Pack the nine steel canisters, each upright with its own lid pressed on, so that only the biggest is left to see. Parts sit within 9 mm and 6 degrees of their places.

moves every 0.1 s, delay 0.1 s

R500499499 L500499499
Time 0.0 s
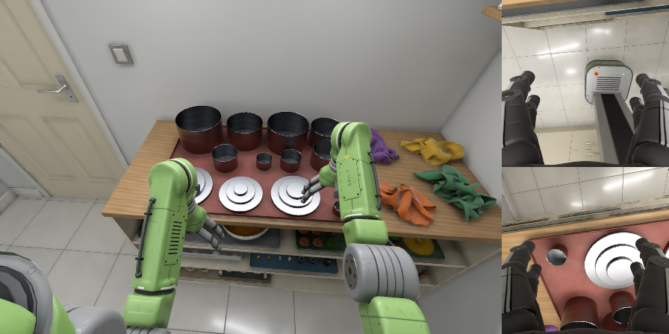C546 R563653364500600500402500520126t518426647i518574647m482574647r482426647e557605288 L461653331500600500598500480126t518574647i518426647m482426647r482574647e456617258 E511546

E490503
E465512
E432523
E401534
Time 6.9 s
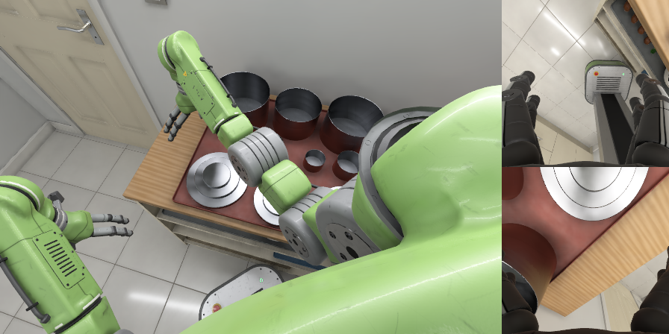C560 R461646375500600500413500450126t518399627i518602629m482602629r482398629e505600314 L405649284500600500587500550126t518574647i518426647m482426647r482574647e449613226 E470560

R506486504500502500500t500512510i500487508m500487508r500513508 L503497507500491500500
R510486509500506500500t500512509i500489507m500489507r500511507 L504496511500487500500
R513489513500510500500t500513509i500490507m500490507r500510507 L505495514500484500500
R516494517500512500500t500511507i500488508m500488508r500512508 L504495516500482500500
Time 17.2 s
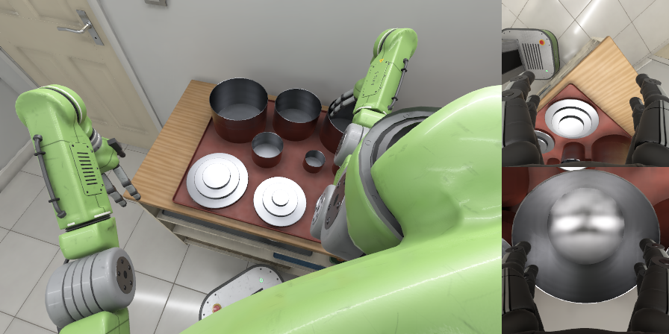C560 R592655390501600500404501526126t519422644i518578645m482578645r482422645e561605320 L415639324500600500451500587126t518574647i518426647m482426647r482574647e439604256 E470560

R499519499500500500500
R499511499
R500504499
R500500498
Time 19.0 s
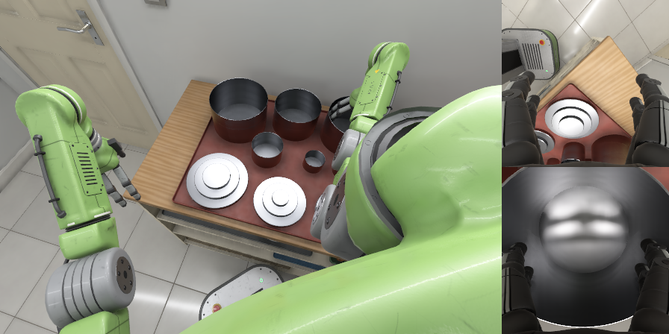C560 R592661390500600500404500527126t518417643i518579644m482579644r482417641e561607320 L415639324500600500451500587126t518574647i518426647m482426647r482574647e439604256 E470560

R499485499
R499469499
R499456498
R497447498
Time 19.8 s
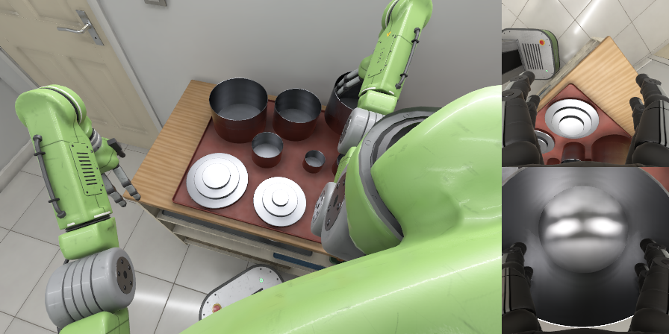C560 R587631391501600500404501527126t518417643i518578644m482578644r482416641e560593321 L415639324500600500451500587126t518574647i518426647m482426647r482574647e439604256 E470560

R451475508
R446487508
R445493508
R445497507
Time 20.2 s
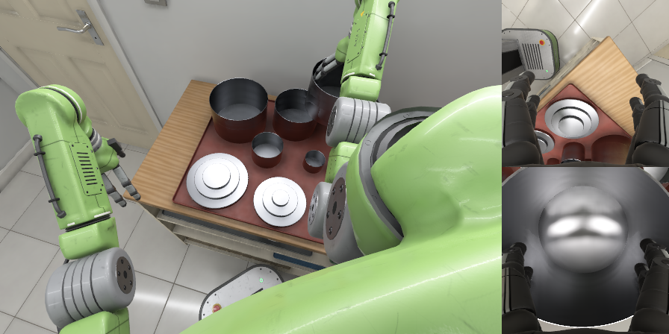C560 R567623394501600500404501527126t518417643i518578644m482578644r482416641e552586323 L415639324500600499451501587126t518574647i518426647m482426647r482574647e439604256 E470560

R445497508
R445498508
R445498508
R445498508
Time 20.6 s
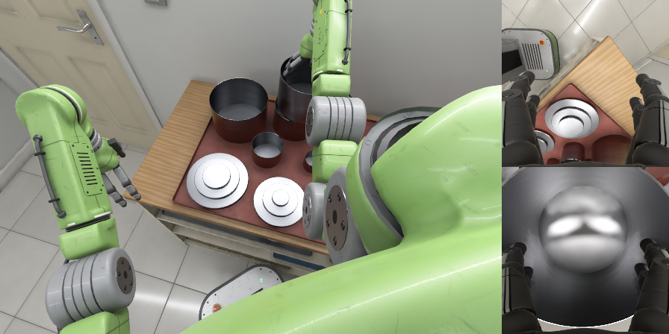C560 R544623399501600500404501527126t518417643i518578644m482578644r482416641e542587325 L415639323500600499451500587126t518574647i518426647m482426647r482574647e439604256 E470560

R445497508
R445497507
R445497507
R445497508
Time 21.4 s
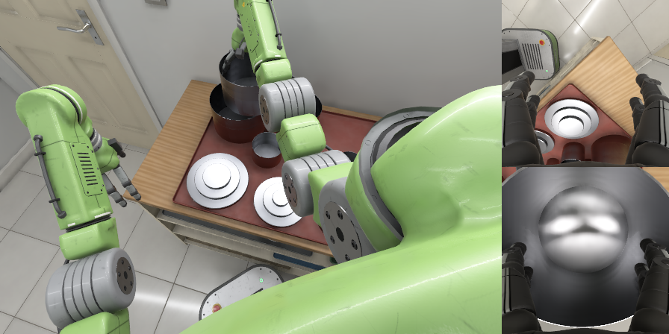C560 R496623407501600500404501527126t518417643i518578644m482578644r482416641e517586337 L415639323500600499451500587126t518574647i518426647m482426647r482574647e440604255 E470560

R481496501
R493497500
hold
R501497498
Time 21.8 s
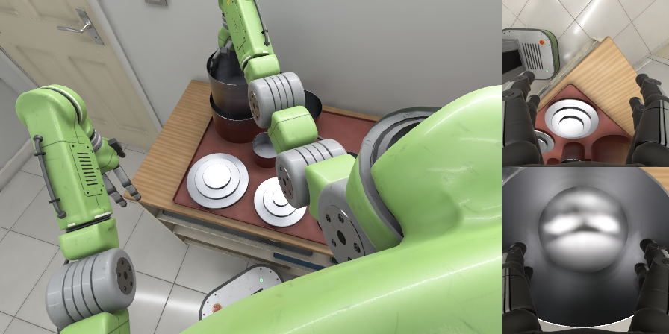C560 R491623408501600500404501527126t518417643i518578644m482578644r482416641e515585338 L415639323500600500451500587126t518574647i518426647m482426647r482574647e440604255 E470560

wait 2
R500498498
hold
R500499498
R499503498
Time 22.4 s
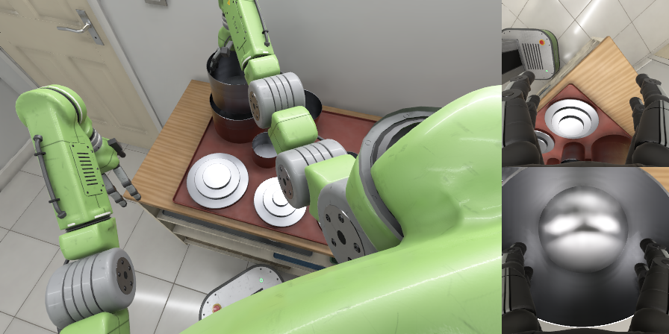C560 R491623408501600500404500526126t518417643i518578644m482578644r482416641e515586338 L415639323500600499451501587126t518574647i518426647m482426647r482574647e440604255 E470560

R498511498e499506500
R499521498e500511498
R500530498
R500537498
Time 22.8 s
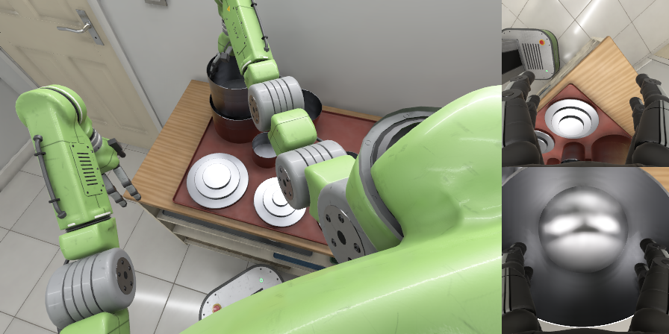C560 R490630408501600500404501526126t518417643i518578644m482578644r482416641e515591338 L415639323500600500451500587126t518574647i518426647m482426647r482574647e440604255 E470560

R500540498
R500540497500500501500
R500536497
R501529498
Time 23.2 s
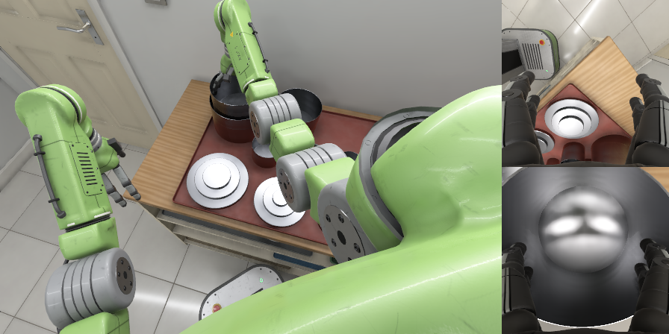C560 R490648408500600500404500526126t518417643i518578644m482578644r482416641e515600336 L415639323500600500451500587126t518574647i518426647m482426647r482574647e440604255 E470560

R500521498
R500514498
R500509497
R500506498
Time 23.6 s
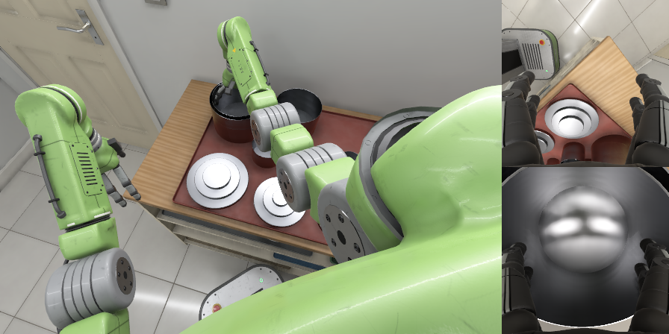C560 R490658408500600500404500527126t518417643i518578644m482578644r482416641e516604335 L415639323500600500451500587126t518574647i518426647m482426647r482574647e440604255 E470560

R500504498
hold
hold
Rt501507503i500498501m500499501r500504502
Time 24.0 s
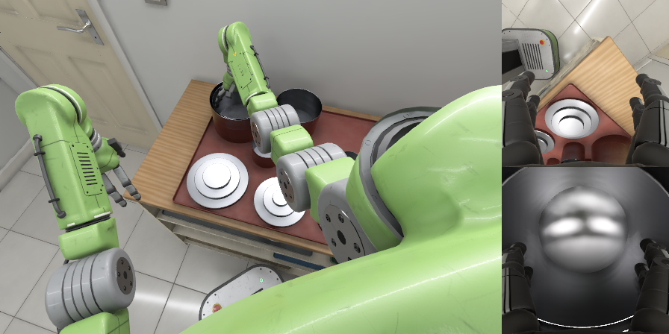C560 R490660408499600500404499527126t518417643i518578644m482578644r482416641e516604335 L415639323500600500451500587126t518574647i518426647m482426647r482574647e440604255 E470560

Rm500498501r500506503
hold
R500500498m500498501r500504503
Rt500500499m500501500r500499500
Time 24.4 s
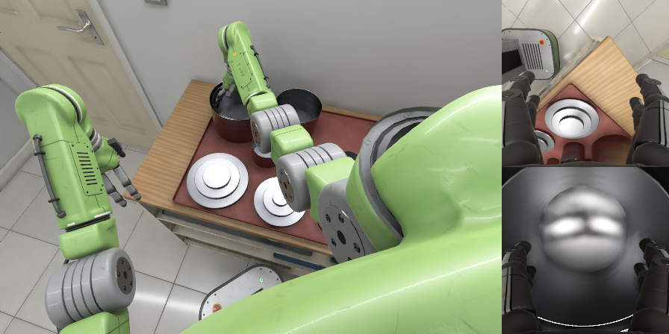C560 R490659408500600500404500527126t519423645i518577645m482577644r482421643e516604335 L415639323500600500451500587126t518574647i518426647m482426647r482574647e440604256 E470560

Rt500504501i500493503m500494502r500505502
Rt499500500i500499500m500499501r500502501
Rt500502501i500496502m500496502r500506503
Rt500498500i500503499m500502500r500500501
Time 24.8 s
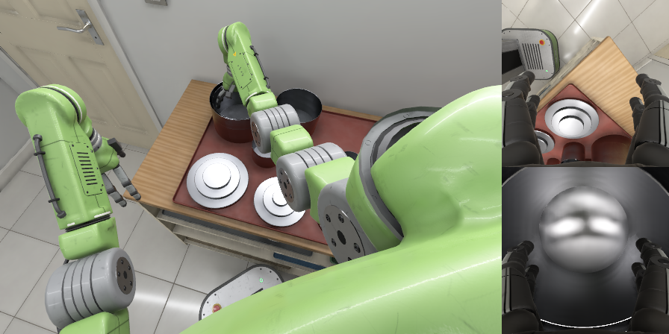C560 R490660408500600500404500527126t518425646i518574646m482575646r482424645e516604335 L415639323500600500451500587126t518574647i518426647m482426647r482574647e440604256 E470560

Rr500499500
Rm500502499
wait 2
R501499498
hold
R501498498
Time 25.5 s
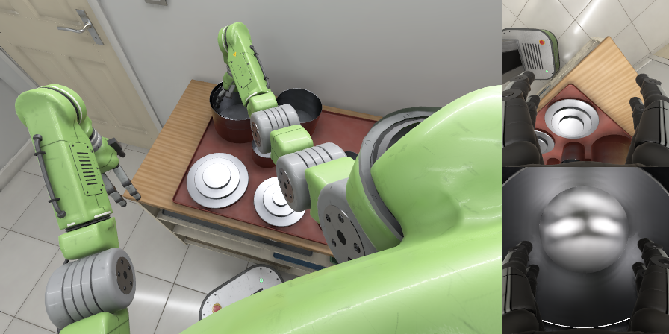C560 R490660408500600500404500527126t519423646i518576646m482576645r482423646e516604335 L415639323500600500451500587126t518574647i518426647m482426647r482574647e440604256 E470560

hold
hold
hold
R500493499t500508501i500494501m500494501r500508501
R500484499t500514501i500488501m500489501r500513501
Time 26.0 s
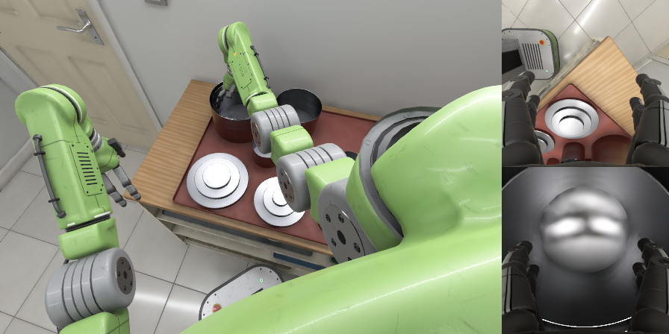C560 R491659408500600500404500527126t519423646i518576646m482576645r482424646e516604335 L415639323500600500451500587126t518574647i518426647m482426647r482574647e440604256 E470560

R501469498m500490501
R504460497t500505500i500498500m500498500r500501500
R519462497t500504501i500490502m500489502r500510502
R537471497t500496500i500498500m500498500r500502500
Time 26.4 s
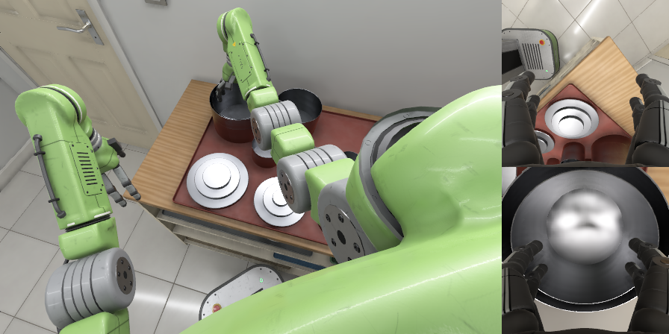C560 R492646408500600500404499526113t519437647i518566647m482566647r482434647e517600336 L415639323500600500451500587126t518574647i518426647m482426647r482574647e440604256 E470560

R551484496t500500499i500497499m500496499r500503499
R557493496t500502499m500500499r500499499
R559497496t500510501i500487501m500486501r500513501
R558497496t500501500i500499500m500501500r500500499
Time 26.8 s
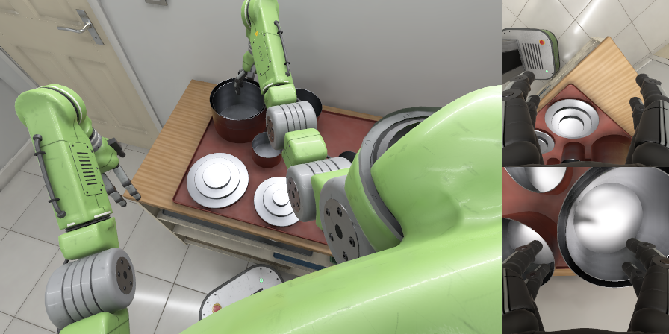C560 R510641407499600500404499526108t519437647i518561647m482561647r482439647e525601334 L415639323500600500451500587126t518574647i518426647m482426647r482574647e440604256 E470560

R557497496t500499500i500502500m500503500r500498500
R555499495t500497499r500494499
R548508496e521499496
R538517496e516504496
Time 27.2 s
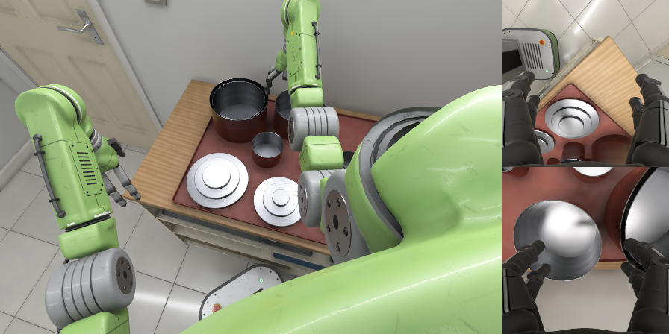C560 R537641406499600500404499526105t519439647i518560647m482561647r482440647e539601332 L415639324500600500451501587126t518574647i518426647m482426647r482574647e439604256 E470560

R522519498e509508498
R508517498e503509498
R500508499
hold
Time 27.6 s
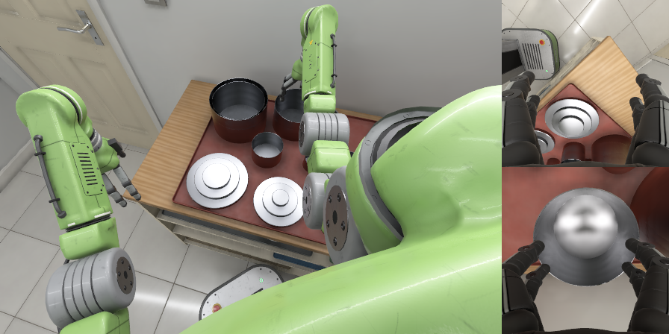C560 R545648406499600500404500526105t518439646i518560647m482561647r482439647e541604331 L415639324500600500451500587126t518574647i518426647m482426647r482574647e439604256 E470560

R499498498
hold
hold
hold
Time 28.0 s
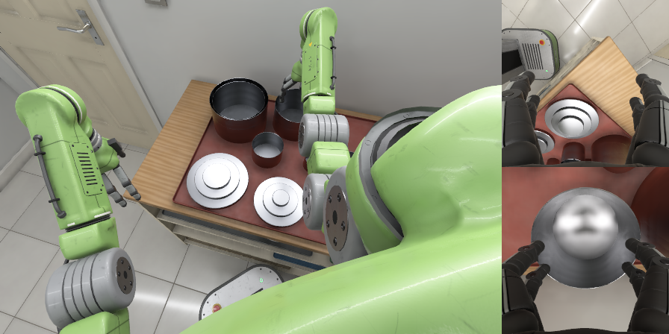C560 R545649406500600500404500527105t518439646i518560647m482561647r482439647e542604330 L415639324500600500451500587126t518574647i518426647m482426647r482574647e439604256 E470560

R499503499t500498500i500503500m500502500r500498500
R499508499t500494500i500506500m500505500r500494500
R499517499t500495500
R499524499
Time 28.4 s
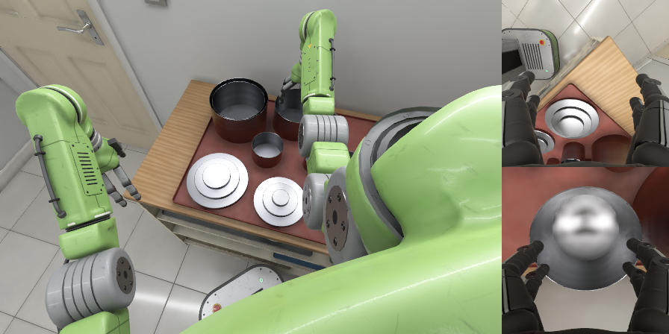C560 R545651406500600500404500527114t519435646i518565647m482564647r482436647e541606330 L415639324500600500451500587126t518574647i518426647m482426647r482574647e439604256 E470560

R500528499
R500527498
R500521498
R499512498
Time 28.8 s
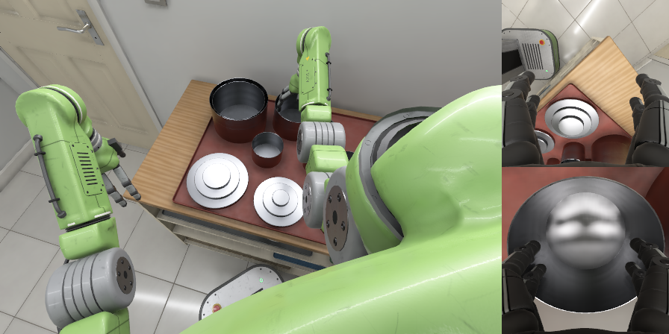C560 R545663406500600500404500526117t519434646i518566647m482566647r482434647e541611329 L415639324500600500451500587126t518574647i518426647m482426647r482574647e439604256 E470560

R499505498
hold
hold
hold
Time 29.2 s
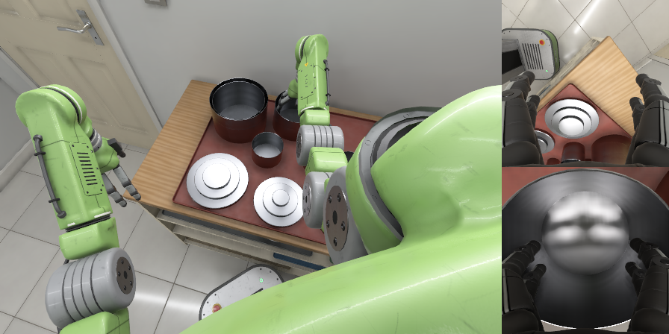C560 R545666406500600500404500527117t519434646i518566647m482566647r482433647e541612329 L415639324500600500451500587126t518574647i518426647m482426647r482574647e439604256 E470560

Rt500498501i500505499m500505499r500496500
hold
Rt500497500i500505499m500505499r500496499
Rt500495499i500504499m500505499r500495499
Rt500494498i500504499
Rt500495499m500505499
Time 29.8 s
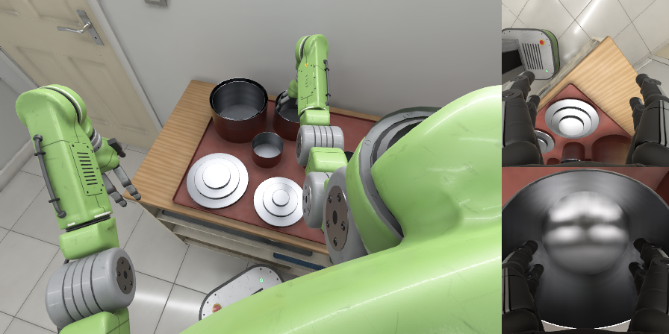C560 R545666406500600500404500527125t519429647i518571646m482571647r482429647e541612329 L415639324500600500451500587126t518574647i518426647m482426647r482574647e439604256 E470560

Rm500506498r500493498
Rt500497499i500505499m500509497r500491497
Rt500495498i500507498m500511495r500489495
Rt500494498i500508497m500514494r500486494
Ri500512495
hold
Rt500490496i500509497m500508497r500491496
Rt500489495i500511495m500511496r500487494
Rt500488495i500514494m500513495r500486494
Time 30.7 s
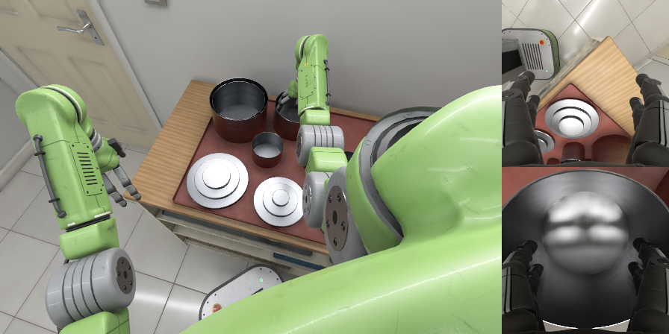C560 R545666406500600500404500527126t518429647i518570647m482570647r482429647e541612329 L415639324500600500451500587126t518574647i518426647m482426647r482574647e439604256 E470560

Rt500488494m500514494r500486494
Rt500487494i500514494
R499499499500500499500
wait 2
R499493499
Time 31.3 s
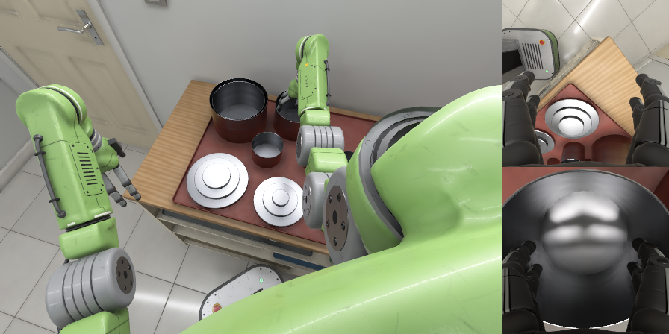C560 R545666406499600500404499526126t518428646i518569648m482569648r482428647e541612329 L415639324500600500451500587126t518574647i518426647m482426647r482574647e439604256 E470560

R499485498
R499469499
R499456499
R499446499
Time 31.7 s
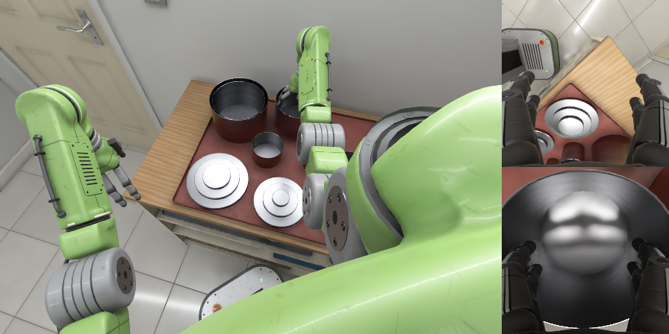C560 R545658405500600500404500527126t518428646i518569648m482569648r482428647e541610329 L415639323500600499451501587126t518574647i518426647m482426647r482574647e439604255 E470560

R497442498
R488443499
R476448500
R463460501
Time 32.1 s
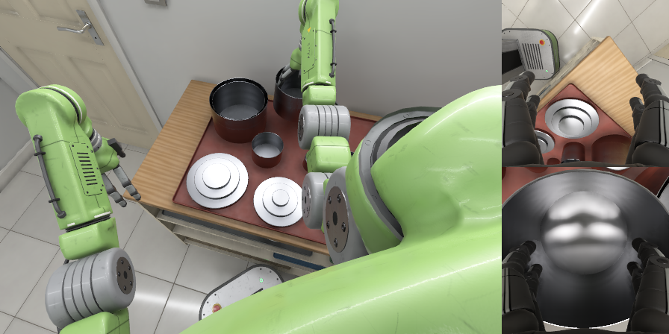C560 R540633406500600500404500527126t518428646i518569648m482569648r482428647e539595332 L415639324500600499451500587126t518574647i518426647m482426647r482574647e439604256 E470560

R452472501
R446486501
R444494501
R443500500
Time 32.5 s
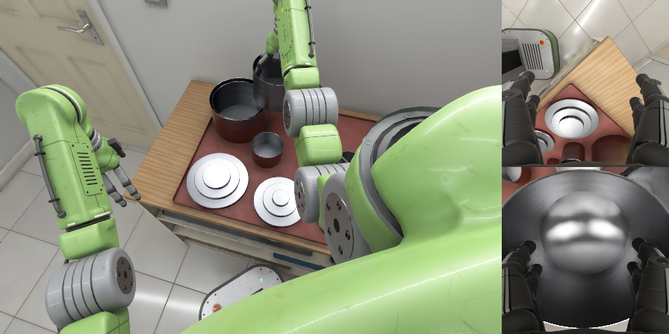C560 R521626407500600500404500527126t518428646i518569648m482569648r482427647e532590334 L415639323500600499451500587126t518574647i518426647m482426647r482574647e439604256 E470560

R444500500
R449501500
R455500500
R468499499
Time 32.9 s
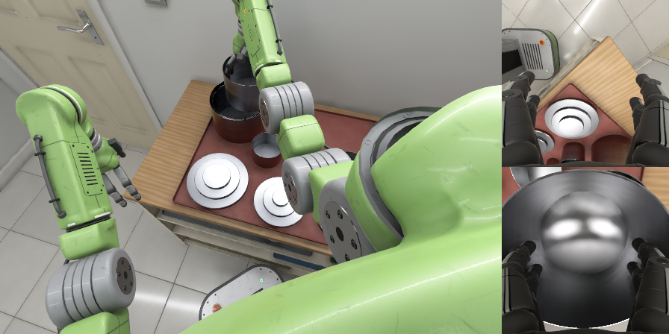C560 R499628408501600499404501527126t518428646i518569648m482569648r482428647e520590337 L415639323500600499451500587126t518574647i518426647m482426647r482574647e440604255 E470560

R480498499
R492498498
R498498498
hold
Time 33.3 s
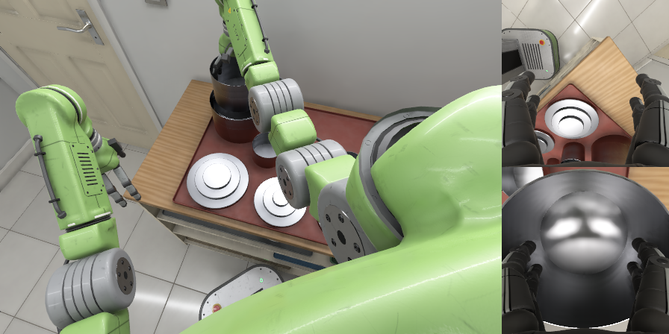C560 R491628408500600500404500527126t518428646i518569648m482569648r482428647e515589338 L415639323500600500451500587126t518574647i518426647m482426647r482574647e440604255 E470560

hold
hold
R500502498
R500507498
R500516498
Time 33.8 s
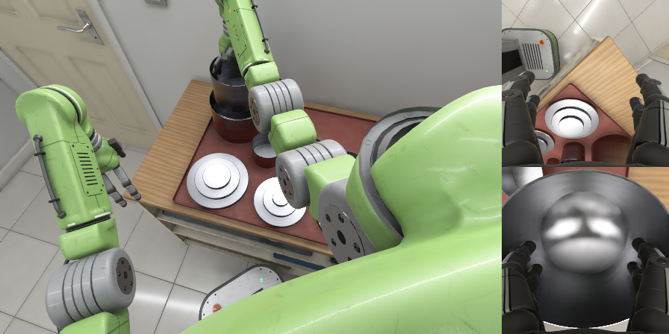C560 R491629408500600500404500526126t518428646i518569648m482569648r482428647e515591338 L415639323500600500451500587126t518574647i518426647m482426647r482574647e440604255 E470560

R500524498
R500533497
R500538498
R500540498
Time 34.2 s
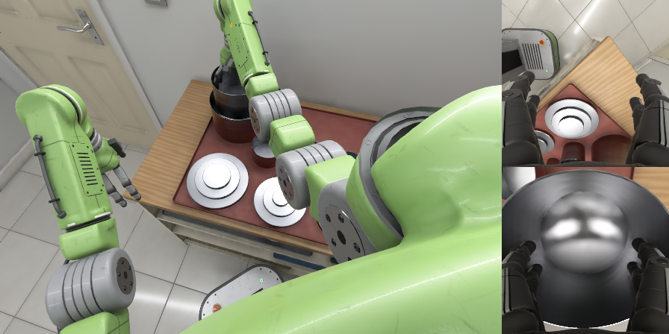C560 R491639408500600500404500526126t518428646i518569648m482569648r482428647e515596337 L415639323500600500451500587126t518574647i518426647m482426647r482574647e440604255 E470560

R500538498
R500532498
R500524498
R501516498
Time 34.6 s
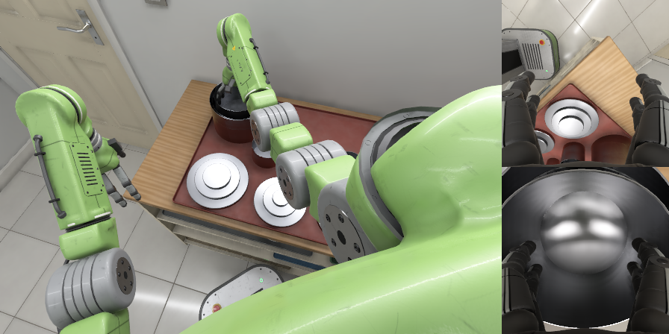C560 R491657408500600500404500527126t518428646i518569648m482569648r482427647e516604335 L415639323500600500451500587126t518574647i518426647m482426647r482574647e440604255 E470560

R501511497
R500507498
R500505498
R500502498
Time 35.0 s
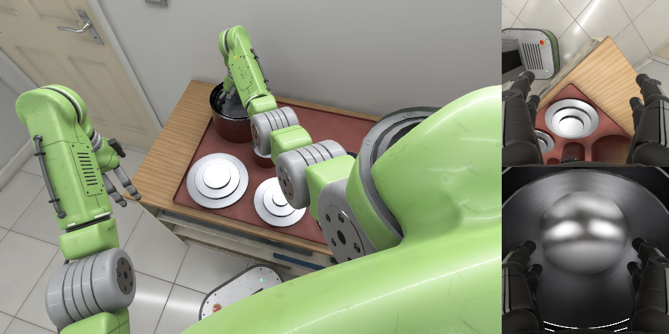C560 R491662408500600500404500527126t518428646i518569648m482569648r482428647e516606335 L415639323500600500451500587126t518574647i518426647m482426647r482574647e440604255 E470560

hold
hold
Rt500506500i500498499m500498499r500504500
hold
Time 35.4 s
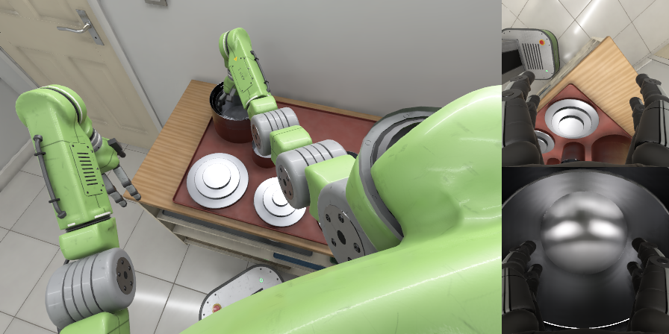C560 R491663408500600500404500527125t518428646i518569647m482569647r482428647e516606335 L415639323500600500451500587126t518574647i518426647m482426647r482574647e440604255 E470560

Ri500497499m500497499r500505500
R500500498t500501501i500499500m500499500r500501500
Rt500509502i500485503m500486503r500514503
Rt500501500i500499500m500499500r500501500
